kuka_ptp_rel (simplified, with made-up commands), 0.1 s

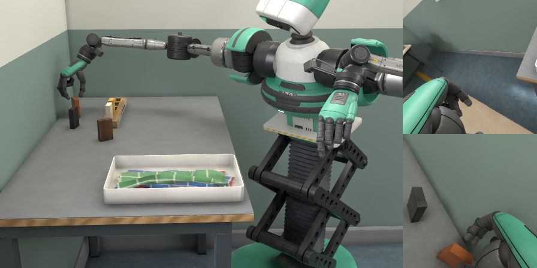R joints 92 90 -73 42 106 -63 -35, 407 -792 889, -1 0 -100, 96 -29 -1, 36, tips 15 21 124, 24 72 125, 6 71 125, -10 40 66, -21 39 60. L joints 149 90 -117 138 72 -82 60, 443 290 955, 1 -1 -100, -98 -19 0, 30, tips 15 -16 124, 15 -78 126, 6 -44 74, -10 -40 66, -21 -39 59. Torso joints 157. Base. Camera 1413 765 1352, -70 -63 -33, -67 75 0

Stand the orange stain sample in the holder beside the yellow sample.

R: PTP_REL {A1 -1.01, A2 -0.18, A3 -0.74, A4 -0.34, A5 1.57, A6 1.09, A7 -0.64}
R: GRIP(28.2)
R: SET_thumb({thumb_x 0.1, thumb_y 1.4, thumb_z 0.0})
R: SET_index({index_x 0.0, index_y -1.9, index_z 0.0})
R: SET_middle({middle_x 0.0, middle_y -1.9, middle_z 0.0})
L: GRIP(30.1)
